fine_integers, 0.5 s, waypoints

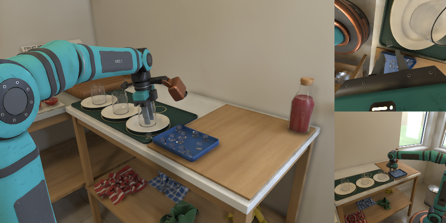R 586 150 92, 4 -11 -99, 93 37 -1, 30. Camera -60 -451 500, 72 57 -40, 61 -79 -4
58578,15007,9243,17099,25234,-1046,3009

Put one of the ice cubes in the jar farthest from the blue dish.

58548,14553,3289,17379,24914,-1062,3009
